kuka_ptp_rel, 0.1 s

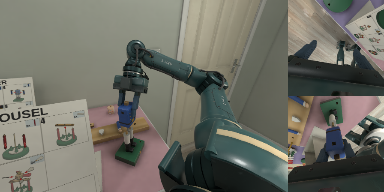R joints 125 76 -97 112 -47 101 118, 328 -283 195, -13 41 -90, -95 -31 0, 40. L joints -23 139 39 87 -46 97 -154, 429 307 278, 0 0 -100, 0 -100 0, 110. Torso joints 244. Base. Head -52 25. Camera 87 -72 403, 56 -71 -42, -78 -62 0

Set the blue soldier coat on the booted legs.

R: PTP_REL {A1 -0.18, A2 0.13, A3 -0.06, A4 0.19, A5 -0.16, A6 -0.19, A7 -0.09}
R: GRIP(0.0)
